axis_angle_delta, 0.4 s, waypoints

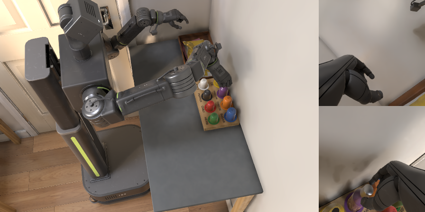R 614 -59 122, 19 8 -98, 46 -89 1, 19, tips 12 18 105, 13 61 106, 5 37 62, -8 34 55, -18 33 50. L 508 268 196, 62 -2 -79, -79 3 -62, 17, tips 12 -19 105, 13 -61 106, 5 -36 62, -8 -34 55, -18 -33 50. Base. Camera 216 -834 1311, 6 52 -85, 97 -22 -6

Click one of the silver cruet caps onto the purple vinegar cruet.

right position: 0.0 0.0 -0.6; gripper: 1.8; thumb: 0.0 0.0 0.0; index: 0.1 0.1 0.0; middle: 0.0 0.0 -0.1; ring: 0.0 0.0 0.0; little: 0.0 0.0 0.0
left position: 0.0 0.0 0.0; gripper: 1.7; thumb: 0.0 0.0 0.0; index: 0.0 -0.1 0.1; middle: 0.0 0.0 -0.1; ring: 0.0 0.0 -0.1; little: 0.0 0.0 -0.1
base: 0.0 0.0 0.0
